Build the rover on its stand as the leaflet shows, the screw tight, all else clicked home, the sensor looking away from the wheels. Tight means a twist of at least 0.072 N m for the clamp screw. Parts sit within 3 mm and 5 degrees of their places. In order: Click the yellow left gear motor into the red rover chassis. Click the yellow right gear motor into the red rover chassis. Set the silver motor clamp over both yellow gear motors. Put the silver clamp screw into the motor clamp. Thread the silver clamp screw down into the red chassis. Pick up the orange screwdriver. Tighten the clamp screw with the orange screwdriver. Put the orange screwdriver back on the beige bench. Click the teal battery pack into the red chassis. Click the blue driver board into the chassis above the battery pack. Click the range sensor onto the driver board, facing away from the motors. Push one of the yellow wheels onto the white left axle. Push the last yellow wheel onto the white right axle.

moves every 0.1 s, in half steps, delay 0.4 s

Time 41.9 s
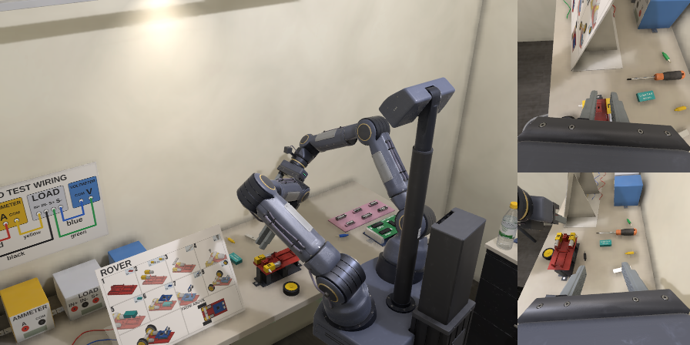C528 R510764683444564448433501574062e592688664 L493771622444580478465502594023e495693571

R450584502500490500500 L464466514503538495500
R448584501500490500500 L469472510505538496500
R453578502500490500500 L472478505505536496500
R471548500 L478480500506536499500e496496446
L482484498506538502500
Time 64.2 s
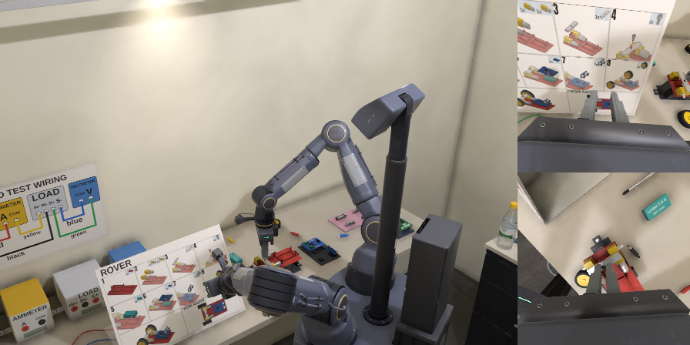C528 R501784619500600500488500599007e561684648 L460771566461564566586500552023e504690466

R503508500501500499500
R503508500
R501508501
R500508500
R501506499
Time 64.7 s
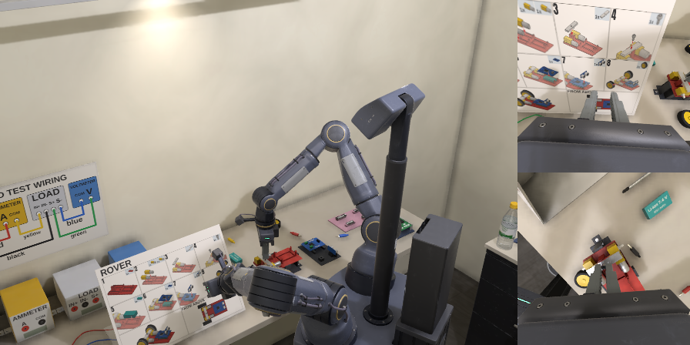C528 R501786620500600500489500599007e560684648 L460771566461564566586500552023e504690466

R501502499
hold
hold
R501500499
R501500499499508501500
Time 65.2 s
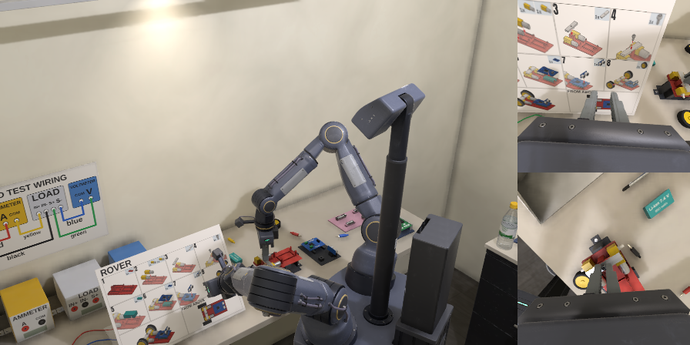C528 R501787620501600500489500599007e559685648 L461771566461564566586500552023e504690466

R501498499499544501500
R501498499501584501500
R501500499501604501500
R501500499500608500500
R501498499500608500500
R501500499500610500500
R501500499501610501500
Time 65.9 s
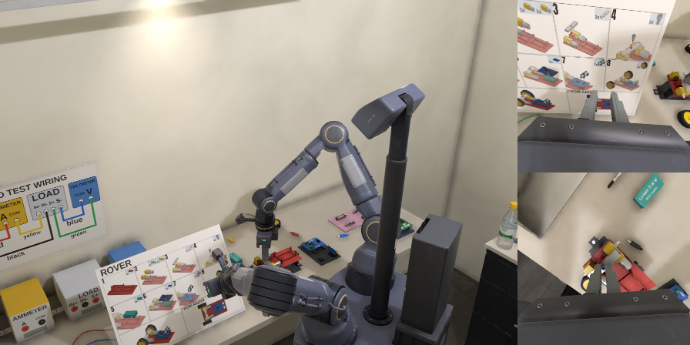C528 R501787620500600500530500595007e559682644 L460771566461564566586500552023e504690466

R501500499503606500500
R501500499501606499500
R500500500500608500500
R500500500500610500500
R500500500500608500500
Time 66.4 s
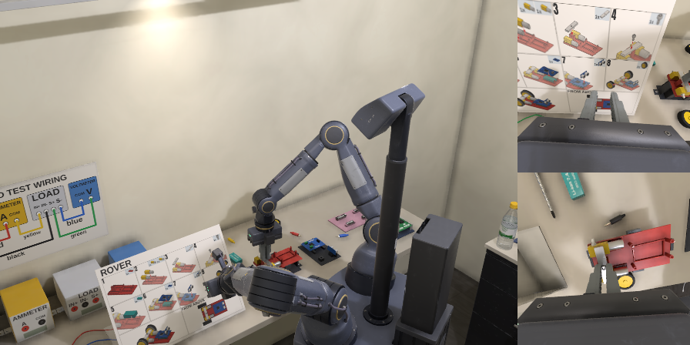C528 R501787619500600500597500525007e558678636 L460771566461564566586500552023e504690466

R501500501500608500500e492488460
R501500501500610500500
R501500501500608500500
R503500500501610501500
R503500500501606501500
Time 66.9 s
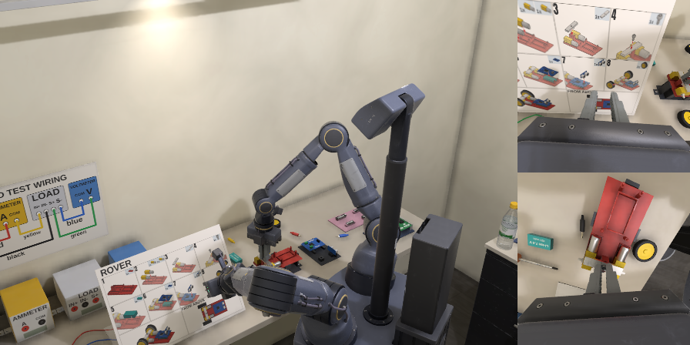C528 R500787619501600500573500432007e556675627 L460771566461564566586500552023e504690465

R503500500500606500500
R503500500500608500500
R503500500500610500500
R504500501500608500500
R504500501500608500500
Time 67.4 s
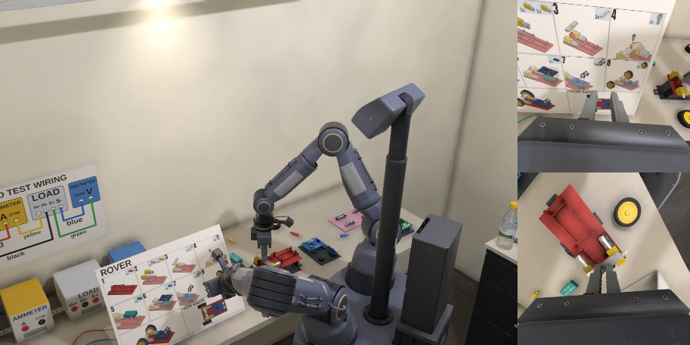C528 R500787620500600500483500402007e555673617 L460771566461564566586500552023e504690465

R504500499500608500500
R504500499500610500500
R504500499501610499500
R504500499501608499500
R504500499500608500500e489512443
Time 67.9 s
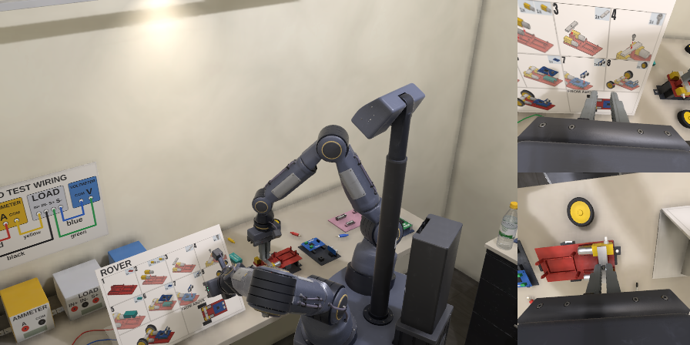C528 R501787620500600500407500463007e553672606 L460771566461564566586500552023e504690465

R504500499501610501500
R504500499501608501500
R504500499500608500500
R503500497500606500500
R503500497500610500500
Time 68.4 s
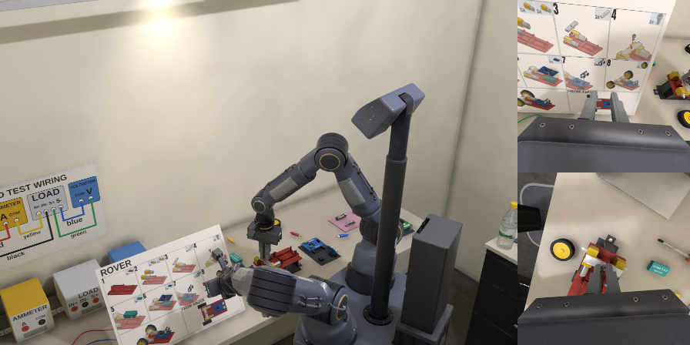C528 R501787620500600500413500550007e551674595 L460771566461564566586500552023e504690465

R501500499500610500500
R501500499500602500510
R501500499500562500509
R501500499500524500500
hold
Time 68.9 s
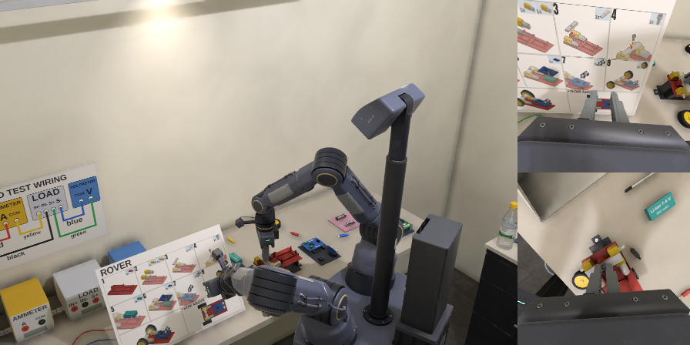C528 R501787620500600500506500600007e547680579 L460771566461564566586500552023e504690466

R504498501500492500500
R504498501500454500500
R503498503500414500500
R501498504500396500500
R503498503500392500500
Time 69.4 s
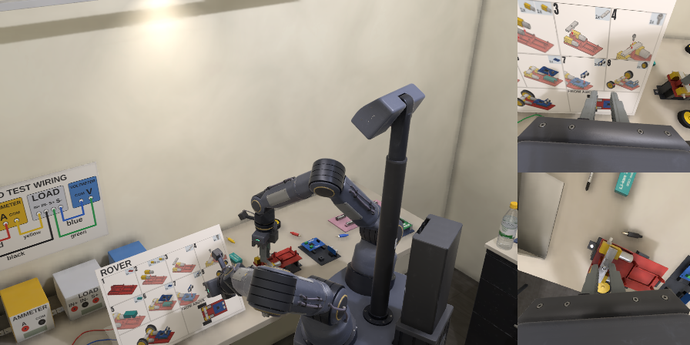C528 R501788619500600500543500590016e546683575 L460771566461564566586500552023e504690466

R503498503500392500500
R501498501499392501500
R501498501499390501500
R501498501500390500500
R501498501499394499500
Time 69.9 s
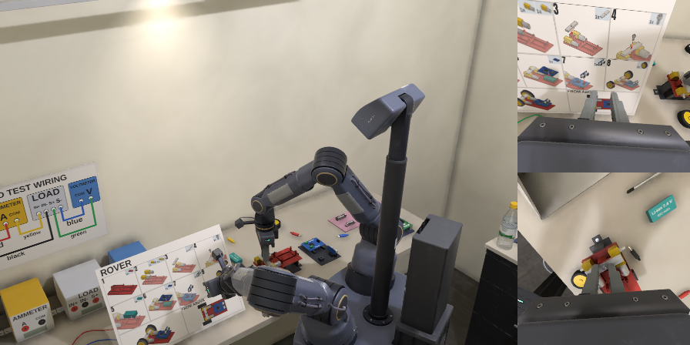C528 R501787620501600500464500593016e549676587 L460771566461564566586500551023e504690466

R500498500499390499500
R501500501500392500500
R501500501500392500500
R501498499499390501500
R501498499497392500500
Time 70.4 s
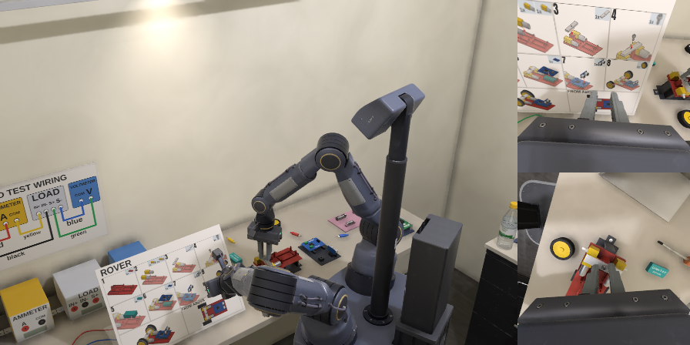C528 R501787620501600500404500529016e552673599 L460771566461564566586500552023e504690466

R501498499500392500500
R500500500500392500500
R501498499500392500500
R503498500500392500500e504504533
R504500499500394500500
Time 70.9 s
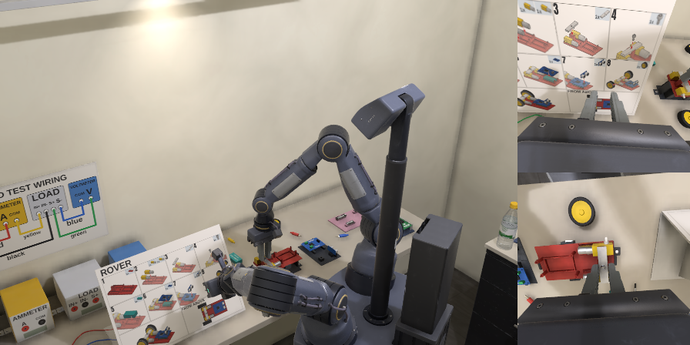C528 R501787620500600500424500434016e554672611 L460771566461564566586500552023e504690466

R504500499499392499500
R503498500499392499500
R503498500500390500500
R504500499500390500500
R504500499499392501500
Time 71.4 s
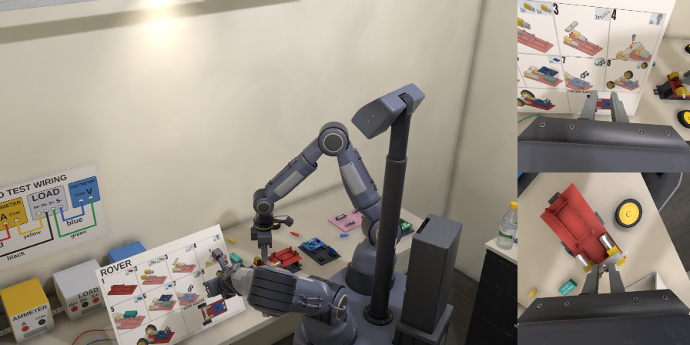C528 R500787620500600501515501401016e556673621 L460771566461564566586500552023e504690465

R503498500499392501500
R503498500500392500500
R504500499500392500500
R504500501500392500500
R504500501500392500500
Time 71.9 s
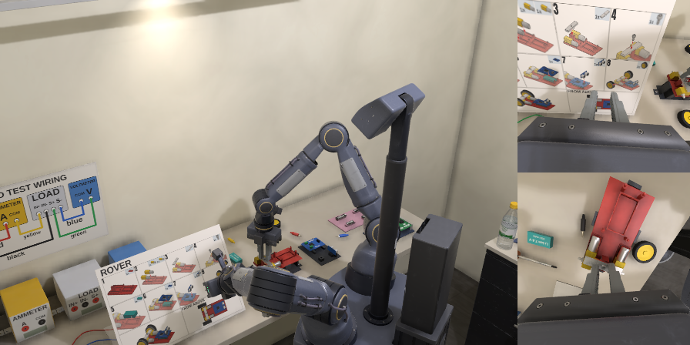C528 R501787619500600500595500469016e558676633 L460771566461564566586500551023e504690465

R504500501499390499500
R503498500499392499500
R503498503500394500500e504514524
R504498501499390501500
R503500500499398501500
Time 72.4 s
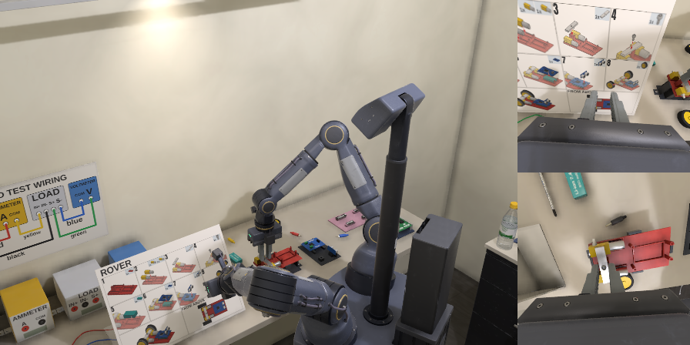C528 R501787619500600501577500564016e558681642 L460771566461564566586500552023e504690465

R501500501500436500500
hold
hold
R503498500500500500492
hold
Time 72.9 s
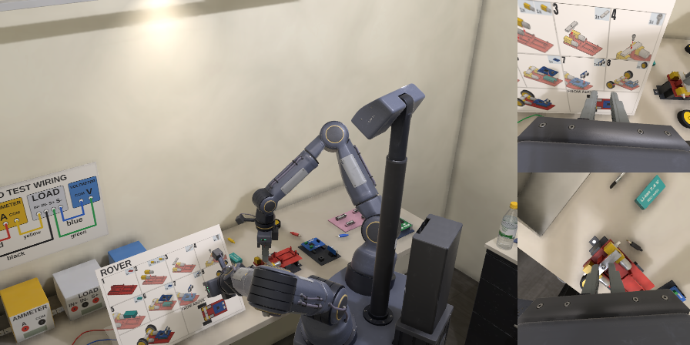C528 R501787620500600500500500600016e559684648 L460771566461564566586500551023e504690466

hold
hold
hold
hold
hold
hold
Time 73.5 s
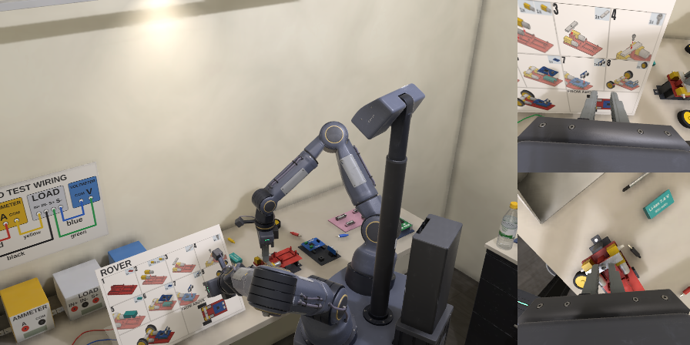C528 R501787620501600500489500599008e559685648 L460771566461564566586500552023e504690466

R501500499500544500500
R501500499500590500500
R501500499501608501500
R501500499501608501500
R501502499501608501500
R501502499500610500500
R501500499500610500500
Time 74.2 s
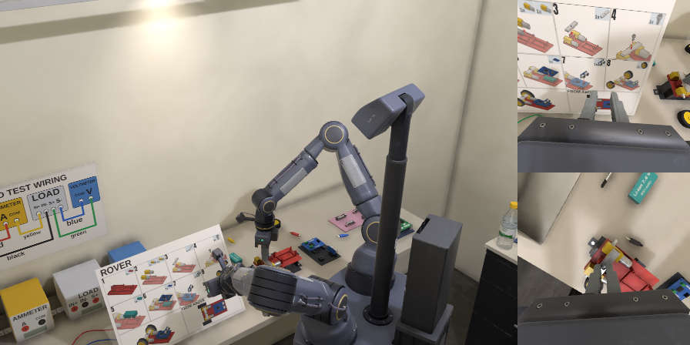C528 R501787620501600500539500592008e559682644 L460771566461564566586500552023e504690466

R501500499500608500500
R500500500501606501500
R500500500501610501500
R500500500500610500500
R500500500500608500500e492488460
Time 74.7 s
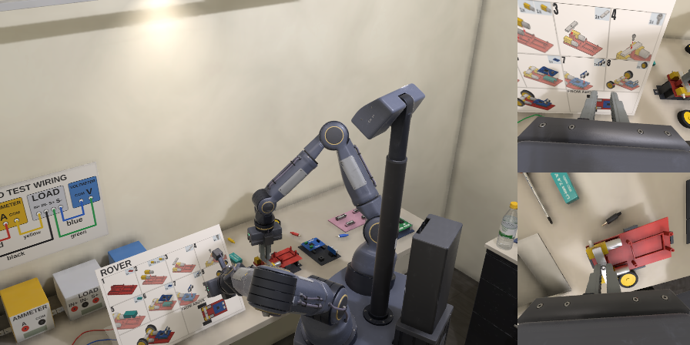C528 R501788619500600500599500516008e558678636 L460771566461564566586500552023e504690466

R500500500500606500500
R500500500500610500500
R501500501500610500500
R501500501501606501500
R501500501501608501500
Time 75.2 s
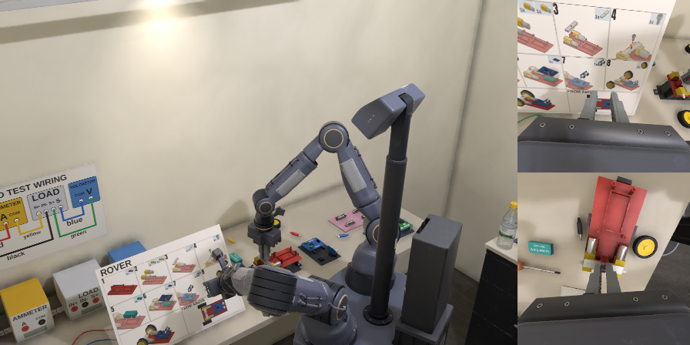C528 R501788619501600500566500425008e556675627 L460771566461564566586500552023e504690465

R503500500500608500500
R503500500500610500500
R503500500500610500500
R503500500500610500500
R503500500500606500500
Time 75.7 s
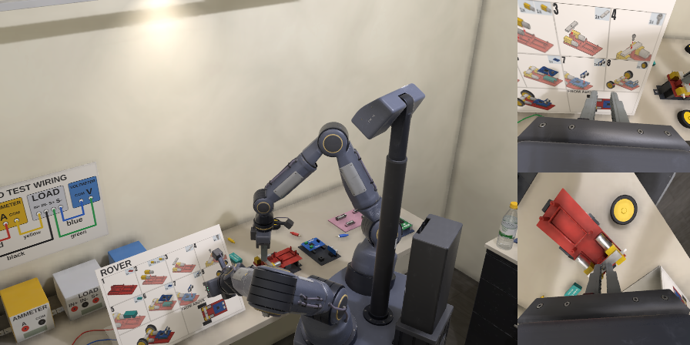C528 R500788620501600500472500404008e555673617 L460771566461564566586500552023e504690465

R504500499501608501500
R504500499501610501500e490502448
R504500499500610500500
R503500500500608500500
R504500501500608500500
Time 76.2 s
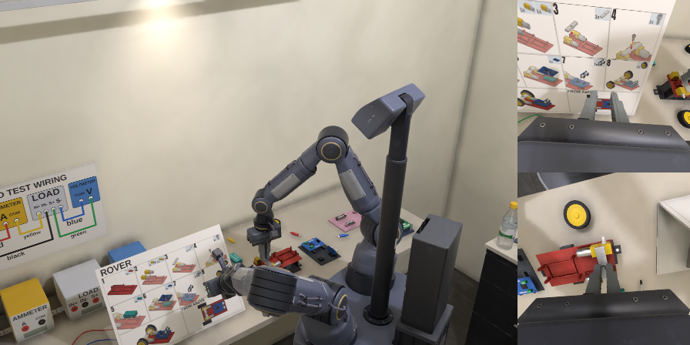C528 R501788620501600500407501462008e553673609 L460771566461564566586500552023e504690465

R504500501501608501500
R504500499501606501500
R504500499500608500500
R504500499500608500500
R503500500500610500500
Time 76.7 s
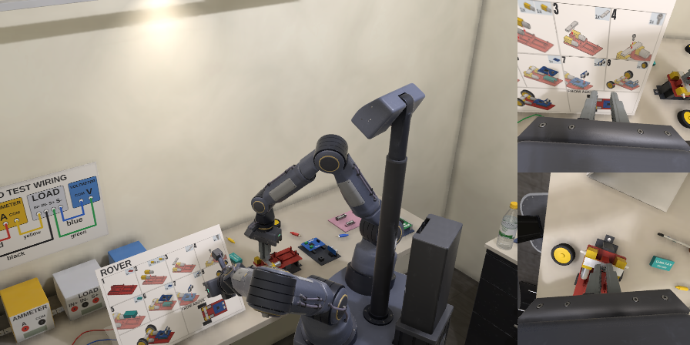C528 R501788620500600500419501559008e550674595 L460771566461564566586500552023e504690465

R504500499500610500500
R503500500501602499508
R503500500501564499500
R503498500501524501500
hold
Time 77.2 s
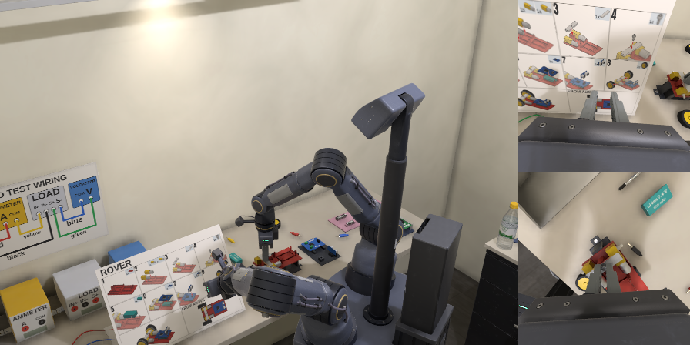C528 R501788620500600500516500599008e547680580 L460771566461564566586500552023e504690465

R503500500500492500500
R501500501500454500500
R501498501500414500500
R503496503499396499500
R503496503500392500500e511478545
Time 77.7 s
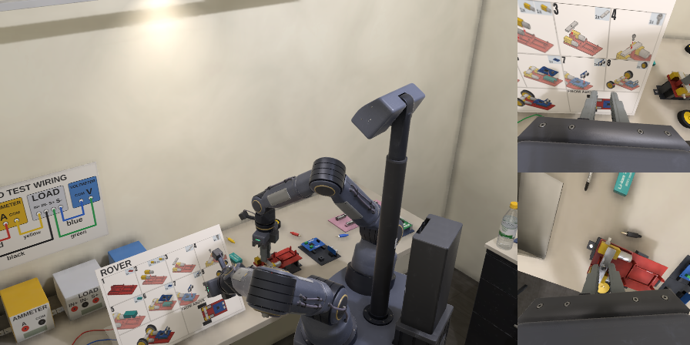C528 R501788619500600500543500590016e546682575 L460771566461564566586500552023e504690465

R501498501499390501500
R503500500500390500500
R501500501500392500500
R501498501499392499500
R500498503499392499500
